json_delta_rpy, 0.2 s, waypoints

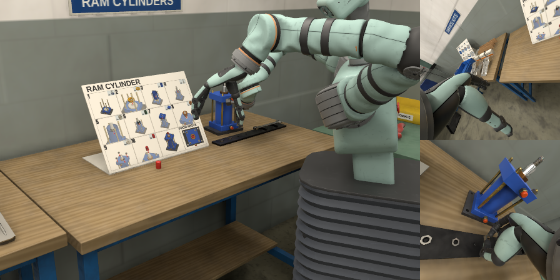R 488 -285 51, 0 0 -100, 45 -89 0, 3, tips 15 28 90, 16 49 92, 6 37 55. L 328 437 308, 0 0 -100, -94 -35 0, 81, tips 13 10 103, 18 -89 104, 3 -90 105. Base. Camera 25 1327 576, 32 -89 -33, -94 -35 1

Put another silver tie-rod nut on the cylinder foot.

{"right": {"position": {"x": 0.1, "y": 0.1, "z": -0.4}, "rotation": {"roll": 0.0, "pitch": 0.1, "yaw": 0.0}, "grip": 0.00, "thumb": {"thumb_x": 0.8, "thumb_y": 7.5, "thumb_z": -3.3}, "index": {"index_x": 1.3, "index_y": -7.0, "index_z": -3.9}, "middle": {"middle_x": 0.0, "middle_y": 0.5, "middle_z": -1.6}}, "left": {"position": {"x": 0.2, "y": 0.0, "z": -0.1}, "rotation": {"roll": 0.0, "pitch": 0.1, "yaw": 0.0}}, "base": {"forward": 0.2, "left": -0.1, "turn_left": 0.0}}
